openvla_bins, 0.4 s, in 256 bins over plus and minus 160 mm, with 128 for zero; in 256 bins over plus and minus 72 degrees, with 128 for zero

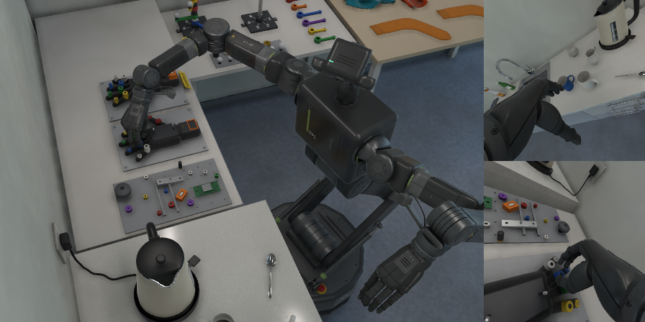R -352 -76 1737, -5 67 74, -36 68 -64, 22, tips 14 27 124, 25 64 126, 7 64 125, -10 42 57, -22 41 51. L 318 280 1131, -4 62 79, 83 -42 37, 96, tips 15 12 123, 21 -106 124, 4 -106 125, -13 -107 122, -28 -104 102. Base. Camera 2250, 4 -62 -78

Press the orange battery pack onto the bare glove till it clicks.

150 148 109 128 146 149 91 128 127 128 128 130 128 127 130 128 128 128 131 129 127 132 128 128 128 128 128 128 255 128 128 128 128 128 128 128 128 128 128 128 128 128 128 128 128 128 128
